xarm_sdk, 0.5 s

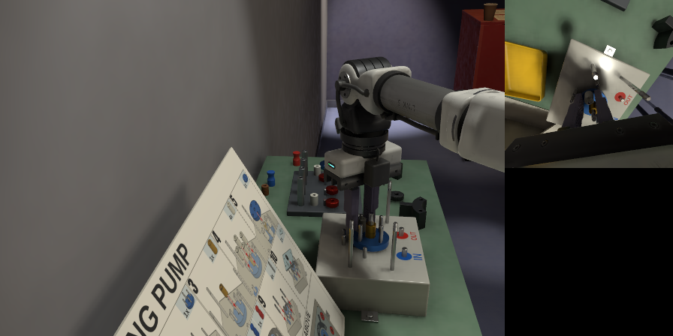R 623 -3 944, 0 0 -100, -81 -58 0, 22. Base. Camera 645 715 1348, 19 -90 -40, -98 -18 -5
arm.set_servo_cartesian([623.2, -2.6, 943.6, 179.9, 0.2, -54.4])
arm.set_gripper_position(172)
base.move(0.0, 0.0, 0.0)

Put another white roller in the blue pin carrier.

arm.set_servo_cartesian([627.3, -11.1, 997.9, 179.9, 0.1, -50.1])
arm.set_gripper_position(203)
base.move(-0.2, 0.0, 0.0)
